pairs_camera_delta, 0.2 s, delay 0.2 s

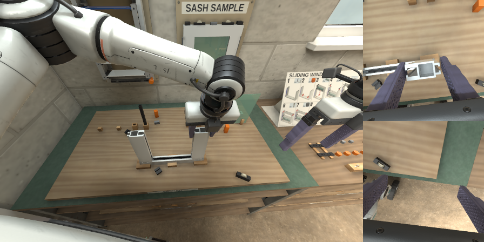R 389 73 401, 0 69 72, 100 -5 5, 128. L 70 44 456, -3 45 89, 100 -5 5, 62. Base. Head 10 46. Camera 569, 0 -70 -72

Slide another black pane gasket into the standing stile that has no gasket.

L: position x=-1 y=-31 z=-31 rotation rx=+0.0 ry=-0.1 rz=+0.0 | base forward=+0 left=+0 turn_left=+0.0 | head pan=-0.1 tilt=-0.1
